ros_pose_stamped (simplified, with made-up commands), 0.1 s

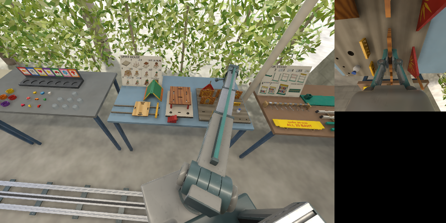R 674 -637 88, 0 0 -100, 91 -41 0, 6. Base. Camera 26 144 909, 58 -21 -79, -34 -94 0
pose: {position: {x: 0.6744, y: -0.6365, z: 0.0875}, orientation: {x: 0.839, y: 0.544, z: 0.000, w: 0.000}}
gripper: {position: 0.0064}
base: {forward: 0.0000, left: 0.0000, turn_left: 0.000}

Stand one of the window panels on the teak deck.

pose: {position: {x: 0.6746, y: -0.6361, z: 0.1275}, orientation: {x: 0.839, y: 0.544, z: 0.000, w: 0.001}}
gripper: {position: 0.0000}
base: {forward: 0.0001, left: 0.0003, turn_left: 0.000}
